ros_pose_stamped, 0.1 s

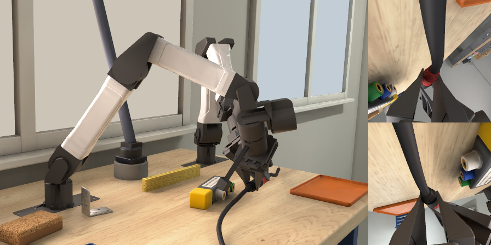R 400 2 54, -18 63 -76, -98 -15 11, 24. L 387 82 50, 60 -57 -56, 74 12 67, 21. Camera 893 -917 352, -60 79 -15, 79 61 3
right_pose: {position: {x: 0.4003, y: 0.0022, z: 0.0544}, orientation: {x: -0.698, y: 0.625, z: 0.295, w: 0.186}}
right_gripper: {position: 0.0236}
left_pose: {position: {x: 0.3874, y: 0.0825, z: 0.0498}, orientation: {x: 0.663, y: 0.584, z: 0.040, w: 0.468}}
left_gripper: {position: 0.0208}

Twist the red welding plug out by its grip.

right_pose: {position: {x: 0.3999, y: 0.0027, z: 0.0546}, orientation: {x: -0.699, y: 0.624, z: 0.296, w: 0.186}}
right_gripper: {position: 0.0136}
left_pose: {position: {x: 0.3869, y: 0.0830, z: 0.0502}, orientation: {x: 0.658, y: 0.621, z: -0.021, w: 0.425}}
left_gripper: {position: 0.0108}
